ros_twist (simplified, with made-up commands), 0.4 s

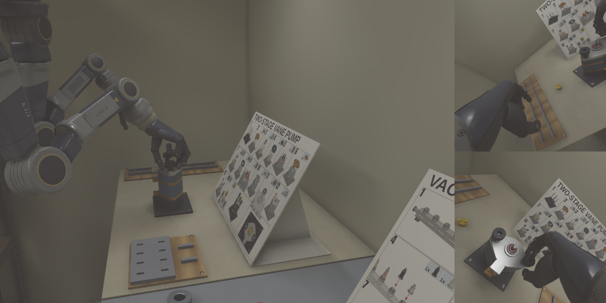R 438 42 994, 0 0 -100, 99 14 0, 29, tips 12 24 124, 23 67 125, 6 69 124, -10 41 59, -22 41 53. L 342 345 1053, 1 0 -100, -100 -1 -1, 28, tips 15 -17 124, 15 -76 125, 7 -43 74, -10 -40 66, -21 -39 60. Base. Camera 380 -959 1308, 21 94 -27, 97 -22 -2

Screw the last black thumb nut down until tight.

right_twist: {linear: {x: 0.000, y: 0.000, z: 0.000}, angular: {x: 0.00, y: 0.00, z: 0.00}}
right_gripper: {position: 0.024}
right_thumb: {thumb_x: 0.002, thumb_y: 0.018, thumb_z: 0.002}
right_index: {index_x: 0.001, index_y: -0.007, index_z: 0.003}
right_middle: {middle_x: 0.003, middle_y: -0.014, middle_z: 0.002}
right_ring: {ring_x: 0.000, ring_y: -0.001, ring_z: 0.009}
right_little: {little_x: 0.002, little_y: -0.004, little_z: 0.014}
left_twist: {linear: {x: 0.000, y: 0.000, z: 0.000}, angular: {x: 0.00, y: 0.00, z: 0.00}}
left_gripper: {position: 0.028}
left_thumb: {thumb_x: 0.000, thumb_y: 0.000, thumb_z: 0.000}
left_index: {index_x: 0.000, index_y: 0.000, index_z: 0.000}
left_middle: {middle_x: 0.000, middle_y: 0.000, middle_z: 0.000}
left_ring: {ring_x: 0.000, ring_y: 0.000, ring_z: 0.000}
left_little: {little_x: 0.000, little_y: 0.000, little_z: 0.000}
cmd_vel: {linear: {x: 0.000, y: 0.000}, angular: {z: 0.000}}
